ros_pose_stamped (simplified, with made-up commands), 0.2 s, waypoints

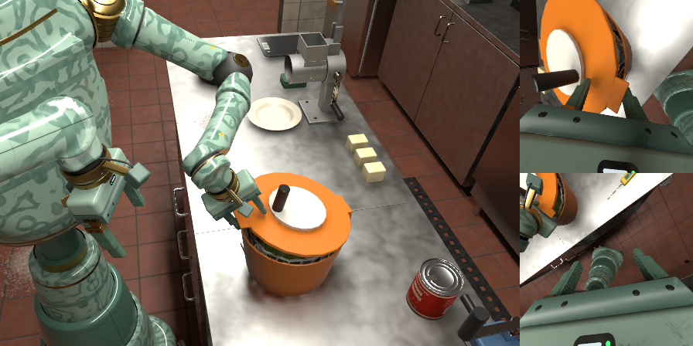R 357 -54 1320, 19 16 -97, 42 -91 -7, 92. L 428 214 1129, 26 37 -89, -53 -72 -46, 56. Camera 765 -359 1905, -35 63 -69, 85 53 5
right_pose: {position: {x: 0.3573, y: -0.0538, z: 1.3197}, orientation: {x: -0.970, y: -0.208, z: -0.113, w: 0.058}}
right_gripper: {position: 0.0920}
left_pose: {position: {x: 0.4279, y: 0.2141, z: 1.1289}, orientation: {x: -0.924, y: 0.302, z: -0.070, w: 0.224}}
left_gripper: {position: 0.0557}

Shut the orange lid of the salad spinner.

right_pose: {position: {x: 0.3583, y: -0.0611, z: 1.3087}, orientation: {x: -0.966, y: -0.222, z: -0.119, w: 0.063}}
left_pose: {position: {x: 0.4245, y: 0.2100, z: 1.1016}, orientation: {x: -0.909, y: 0.301, z: -0.090, w: 0.275}}
left_gripper: {position: 0.0571}
